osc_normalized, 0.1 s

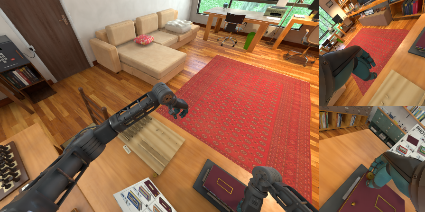R 387 -331 75, 1 1 -100, -99 15 0, 32, tips 15 23 124, 24 70 126, 6 71 125, -10 40 66. L 646 73 280, -2 3 -100, -73 68 3, 20, tips 15 -29 125, 24 -64 126, 6 -65 125, -10 -41 66. Base. Camera 233 28 819, 62 24 -75, 36 -93 0

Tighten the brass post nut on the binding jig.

[-0.001, -0.001, 0.002, -0.002, -0.003, 0.326, 0.32, 0.000, 0.000, 0.000, 0.000, 0.000, 0.000, 0.000, 0.000, 0.000, 0.000, 0.000, 0.000, 0.000, 0.000, 0.000, 0.000, 0.000, 0.000, 0.58, 0.000, 0.000, 0.000, 0.000, 0.000, 0.000, 0.000, 0.000, 0.000, 0.000, 0.000, 0.000, 0.000, 0.000, 0.000]
